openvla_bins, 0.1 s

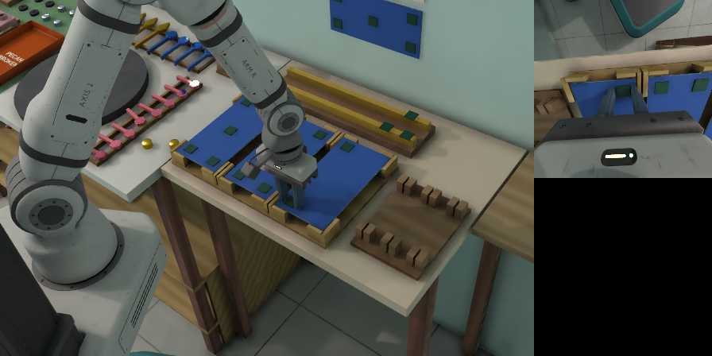R 47 39 1255, 11 70 71, -76 -39 51, 29. Base. Camera 962, -11 -70 -71

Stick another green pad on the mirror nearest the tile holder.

128 127 127 128 128 128 66 128 128 128
